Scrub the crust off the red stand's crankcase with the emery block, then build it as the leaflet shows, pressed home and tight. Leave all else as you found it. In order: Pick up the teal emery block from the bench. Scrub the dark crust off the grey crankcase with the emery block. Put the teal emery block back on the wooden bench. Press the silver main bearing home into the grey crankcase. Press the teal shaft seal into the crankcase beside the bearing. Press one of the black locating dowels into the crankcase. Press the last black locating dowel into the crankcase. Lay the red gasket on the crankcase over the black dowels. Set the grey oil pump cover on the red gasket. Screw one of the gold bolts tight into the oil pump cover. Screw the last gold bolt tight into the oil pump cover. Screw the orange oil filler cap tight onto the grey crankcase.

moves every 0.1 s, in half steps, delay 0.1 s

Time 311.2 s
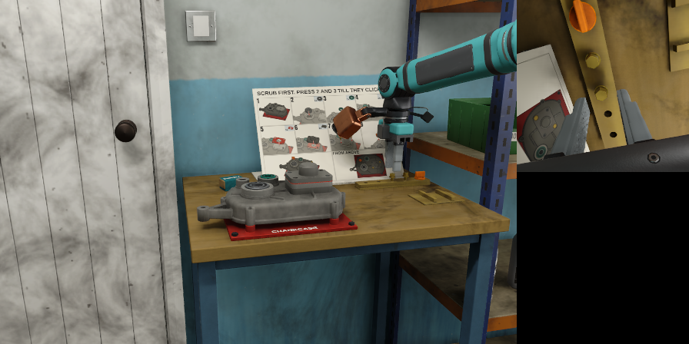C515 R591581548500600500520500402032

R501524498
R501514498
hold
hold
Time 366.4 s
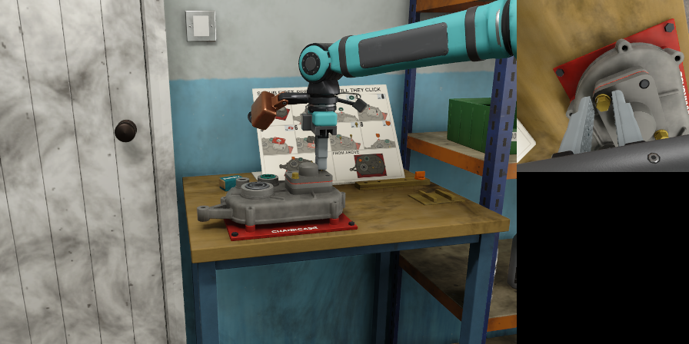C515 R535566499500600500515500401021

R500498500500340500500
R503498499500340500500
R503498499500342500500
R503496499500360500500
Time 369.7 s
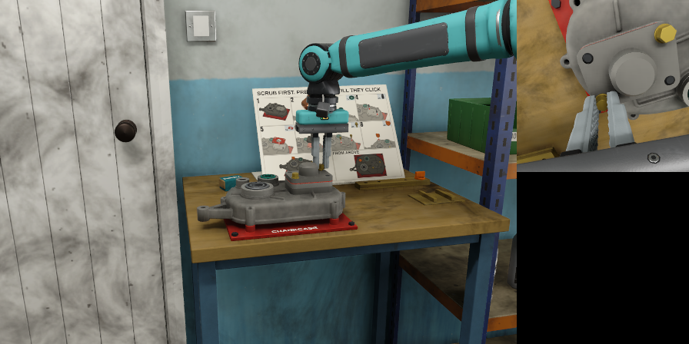C515 R535566499500600500400500499011

R503498499498662499500
R503498499498662499500
R503498499498662499500
R503498499498662499500
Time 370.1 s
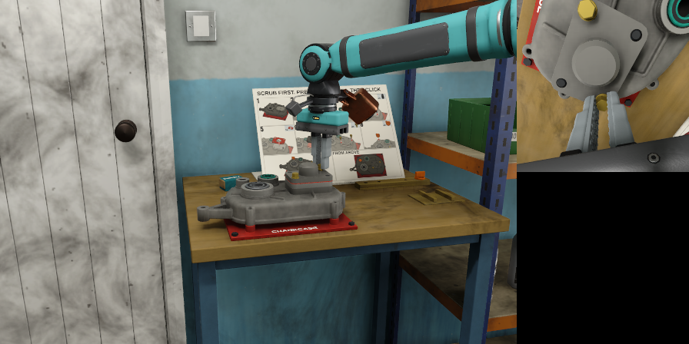C515 R535566499500600501432499573011

R503498499497662501500
R503498499497658501500
R503498499497638501500
R503498499497612501500
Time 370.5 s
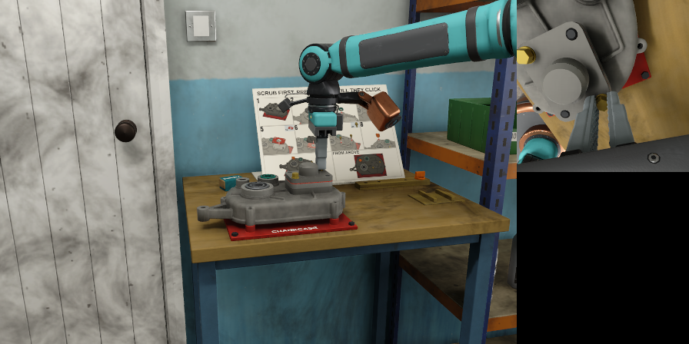C515 R535566499500600501508499600011

R503498499497574501500
hold
hold
hold
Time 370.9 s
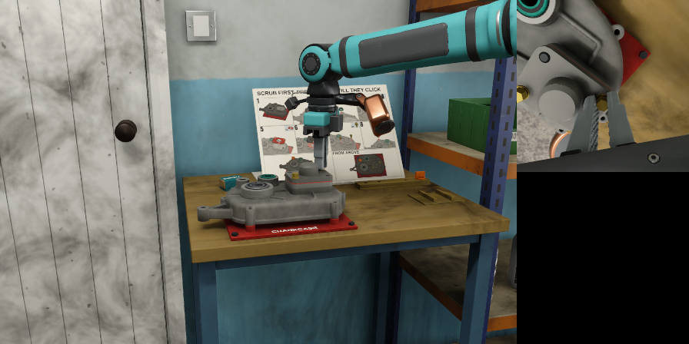C515 R535566499500600500547500588011

hold
hold
R503498499500500500510
hold
hold
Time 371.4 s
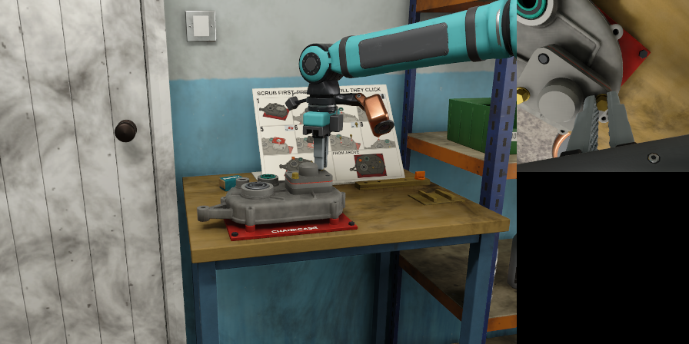C515 R535566499500600500547500588013

hold
R503496499500494500500
R503496499500454500500
R503496499500408500500
R501498498500368500500
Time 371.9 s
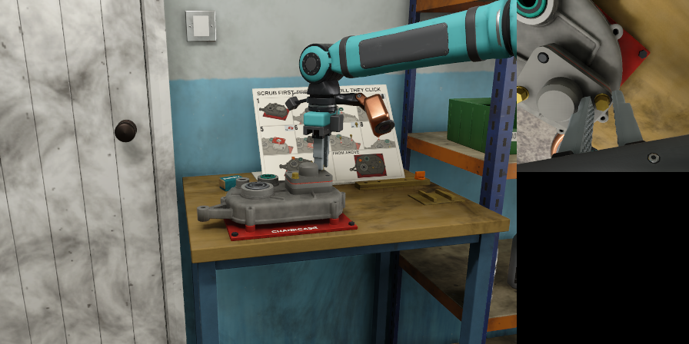C515 R535566499500600500544500590021

R500498500500350500500
R500498500502342501500
R502498501502340501500
R503496499502338501500
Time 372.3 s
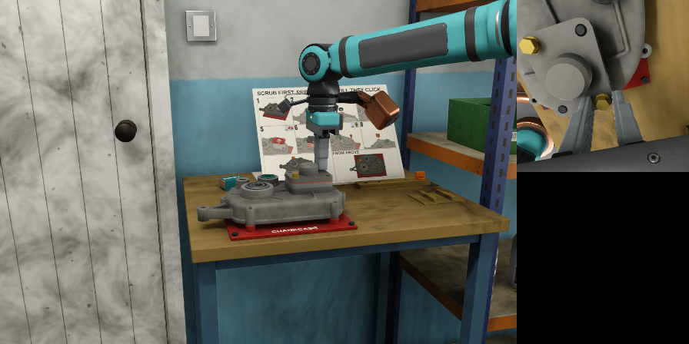C515 R535566499500600499465500594021

R503496499502338501500
R503498499502338501500
R503498499502338501500
R503498499502338501500
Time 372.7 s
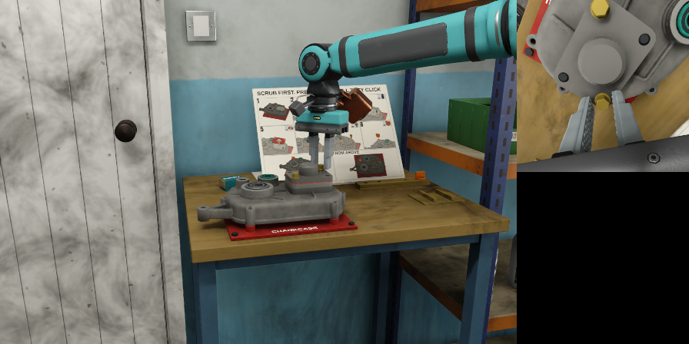C515 R535566499500600499411500547021

R501498498502338501500
R501498498502338501500
R501498498501338503500
R503498499499338502500
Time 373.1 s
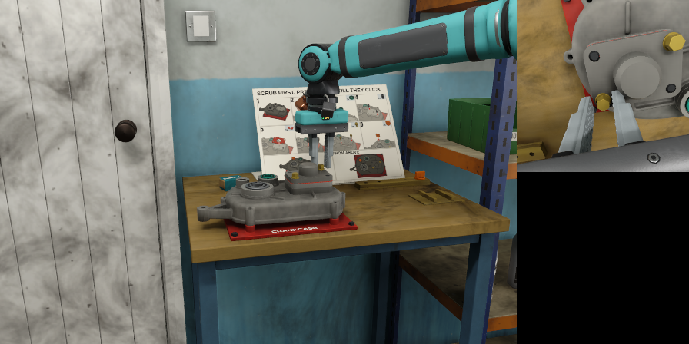C515 R535566499500600500410500456021

R503496499499338502500
R503498499500340500500
R503498499502340501500
R503498499502338501500
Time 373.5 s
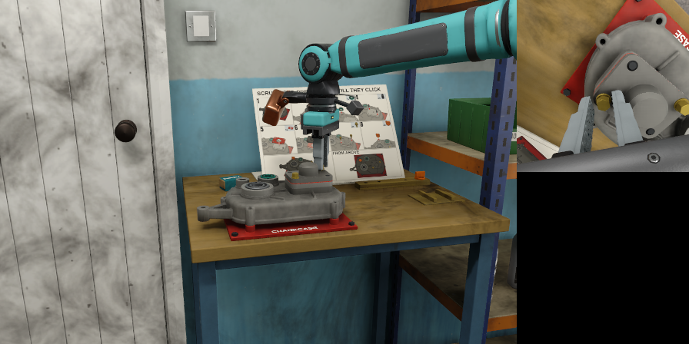C515 R535566499500600500463500407021

R503496499500338500500
R503498499500338500500
R503498499500338500500
R503498499500338500500
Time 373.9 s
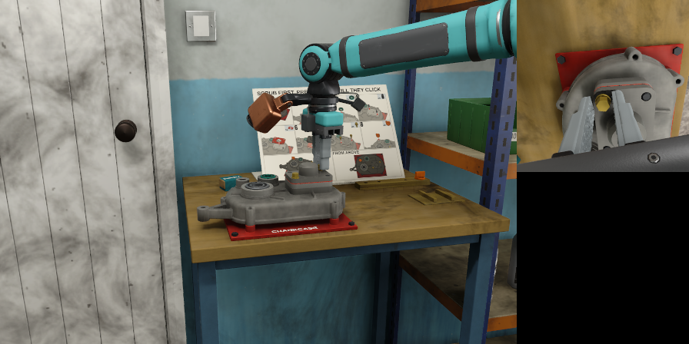C515 R535566499500600501544500410021

R503496499500342500500
R500498500500362500500
R500498500500388500500
R500498500500426500500
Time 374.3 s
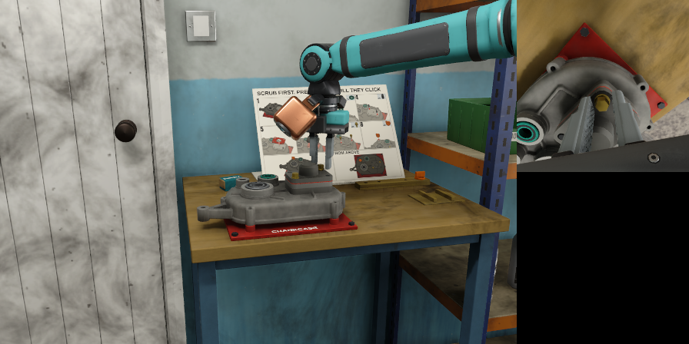C515 R535566499499600500598501478021

hold
hold
hold
hold
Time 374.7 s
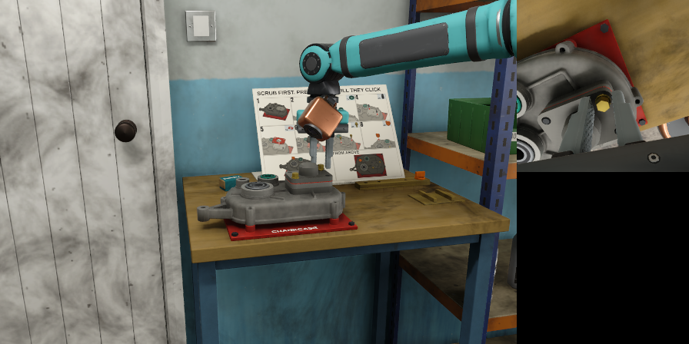C515 R535566499499600500600501502021

R503498499500500500478
hold
hold
hold
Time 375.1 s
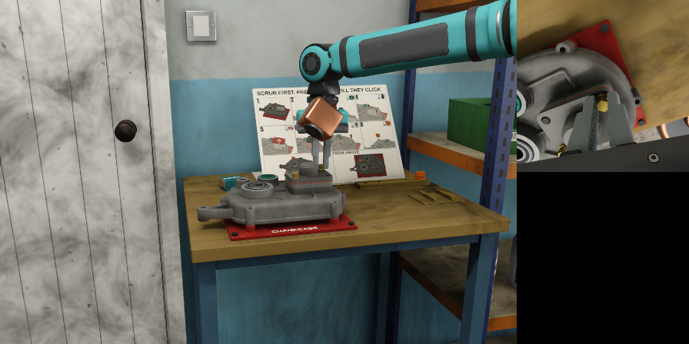C515 R535566499499600500600501503011

R503498499500508500500
R503498499500546500500
R503498499498592499500
R503498499498630499500
R503498499498650499500
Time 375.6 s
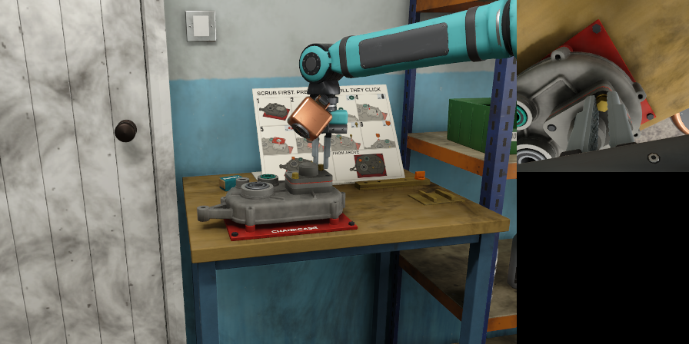C515 R535566499500600500597500478011

R503498499500658500500
R503498499500660500500
R503498499500662500500
R503498499500662500500
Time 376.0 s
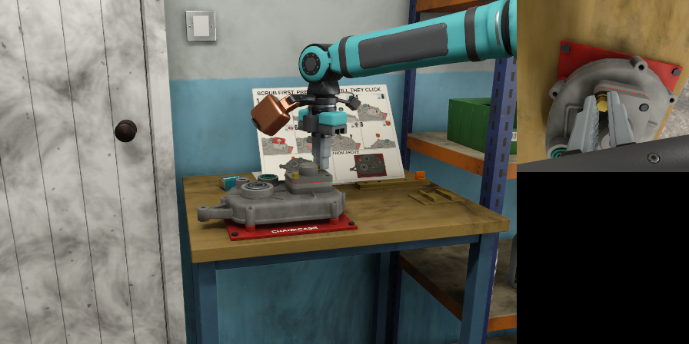C515 R535566499500600500551500414011

R503498499500662500500
R503498499500662500500
R502498501500662500500
R502498501500662500500
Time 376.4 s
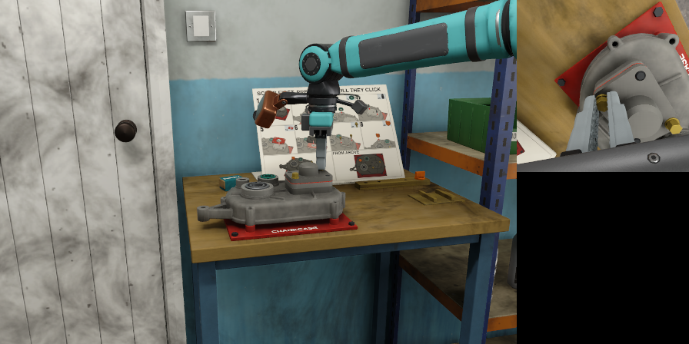C515 R535566499500600500471500404011

R502498501500662500500
R502498501500662500500
R502498501500662500500
R502498501500662500500
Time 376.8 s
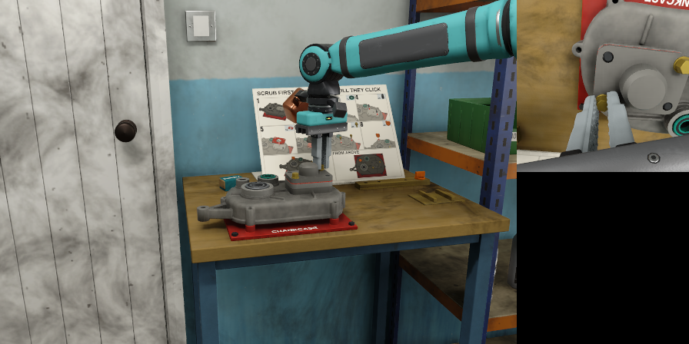C515 R535566499500600500409500458011

R502498501500660500500
R502498501498660499500
R502498501498662499500
R504498501498662499500
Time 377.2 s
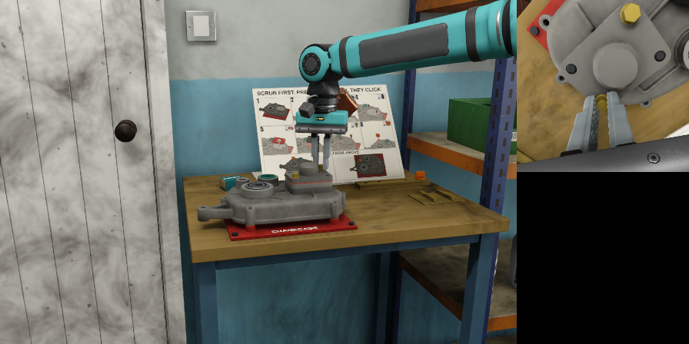C515 R534566499500600500412500548011

R504498501498662499500
R504498501498662499500
R504498501498662499500
R504498499498658499500
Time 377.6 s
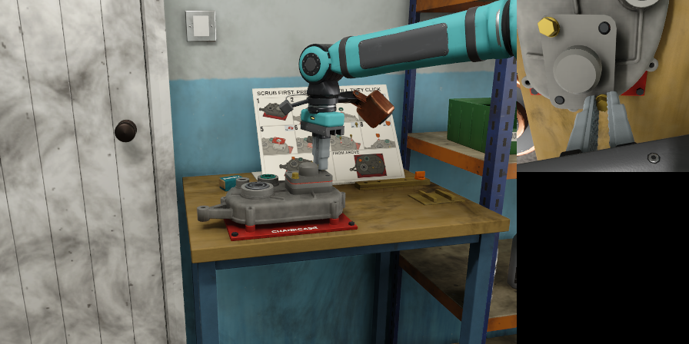C515 R534567499500600500467500595011

R504498499498638499500
R504498499498612499500
R504498499498574499500
hold
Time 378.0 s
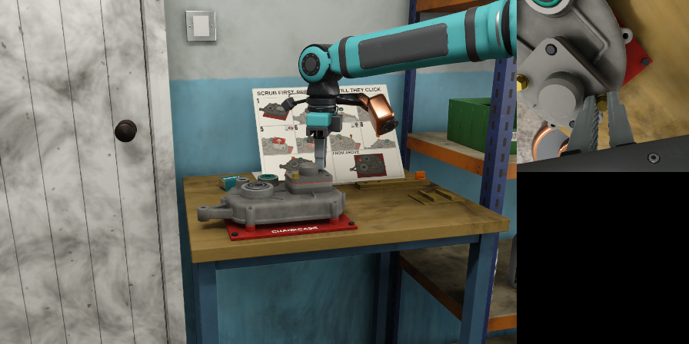C515 R534567499500600500541500591011

hold
hold
R504498499500502500500
hold
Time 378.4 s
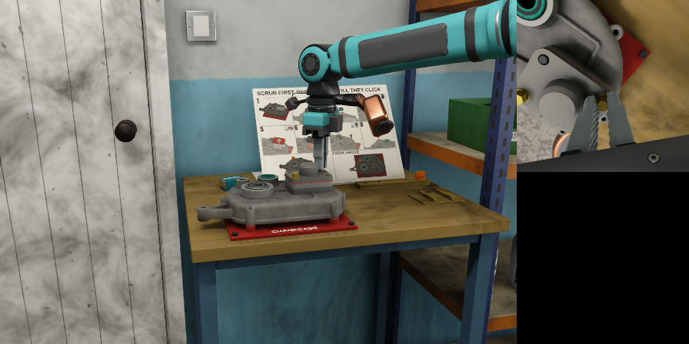C515 R534567499500600500548500588011

hold
R504498499500500500510
hold
hold
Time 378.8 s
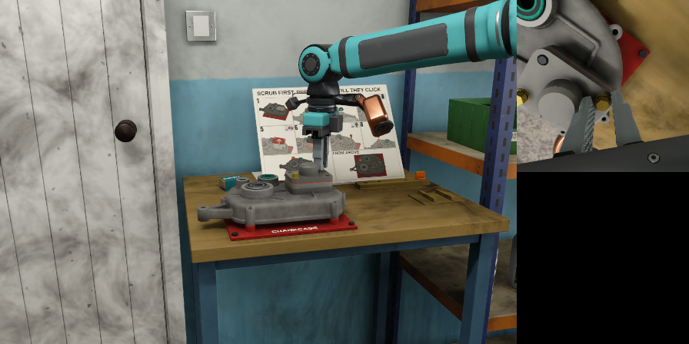C515 R535567499500600500548500588021

hold
R501498498500490500500
R501496498500452500500
R501496498500408500500
R503496499500370500500
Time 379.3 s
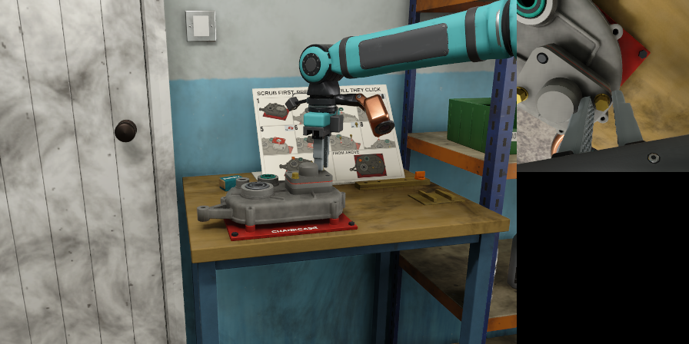C515 R535567499500600500544500590021

R503498499500348500500
R503498499502342501500
R501498498502338501500
R501498498502338501500
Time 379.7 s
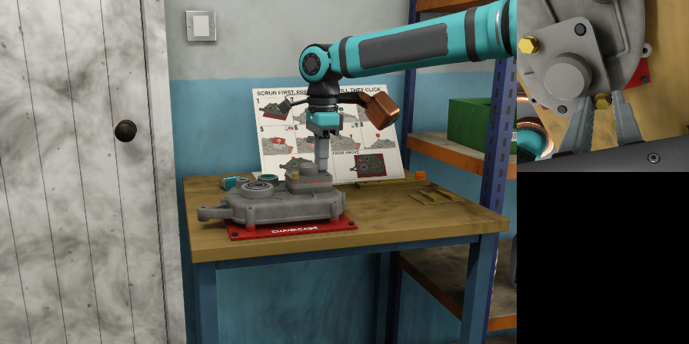C515 R535567499500600500465500594021

R501496498502338501500
R502498501502338501500
R503498499502338501500
R503498499502338501500
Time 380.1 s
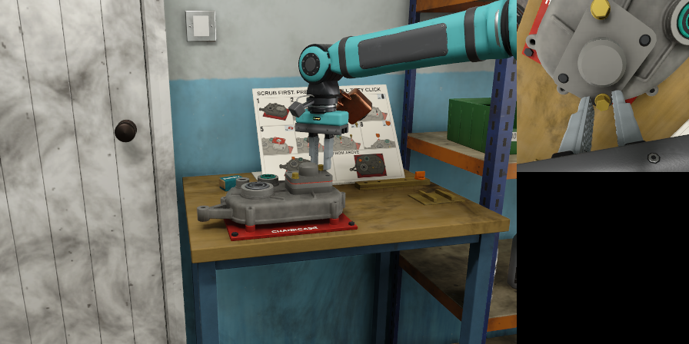C515 R535567499500600500411500546021

R503498499502338501500
R503496499502338501500
R503496499501338503500
R503496499499338502500
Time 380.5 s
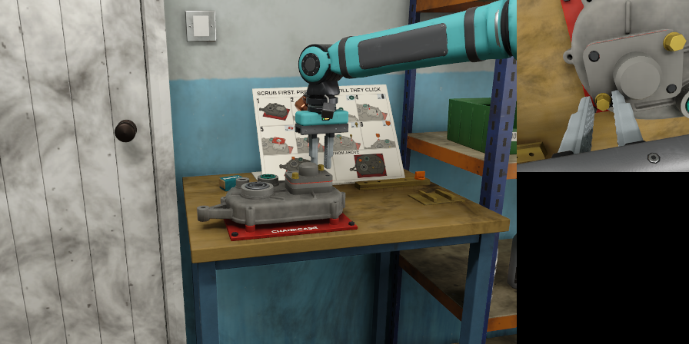C515 R535567499500600500410500456021

R503498499499340502500
R502498501500340500500
R501498498502338501500
R501498498502338501500
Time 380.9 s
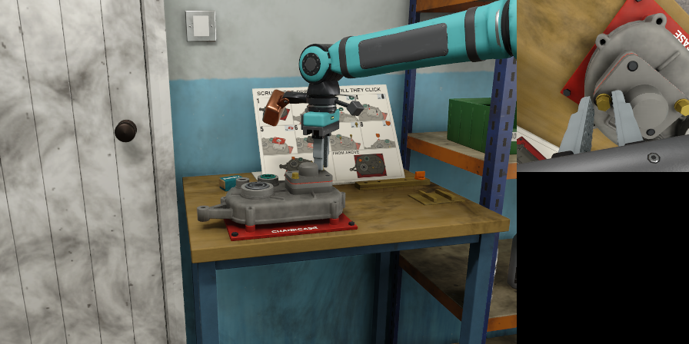C515 R535567499500600500463500407021

R501498498500338500500
R503498499500338500500
R502498501500338500500
R503496499500338500500
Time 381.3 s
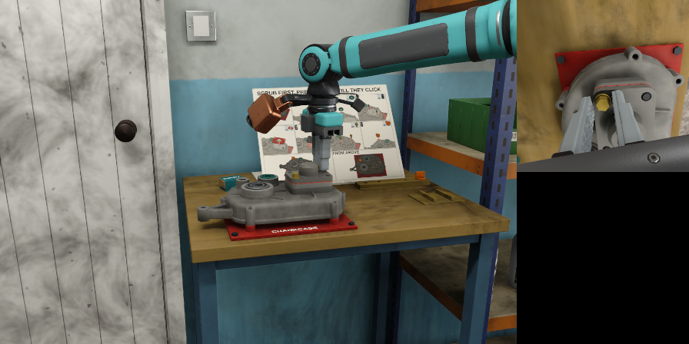C515 R535567499500600500544500410021

R503496499500342500500
R503498499500362500500
R503498499500388500500
R503498499500426500500
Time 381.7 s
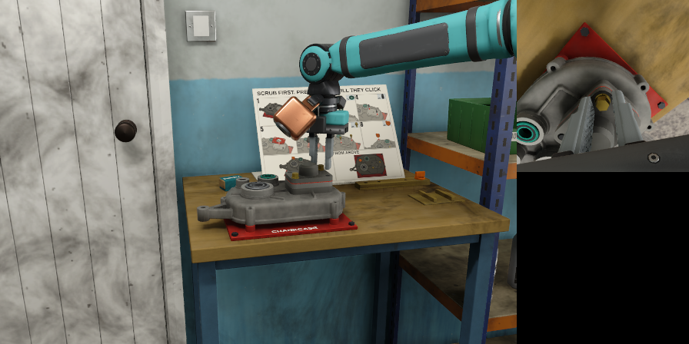C515 R535566499499600500596501471021

hold
hold
hold
hold
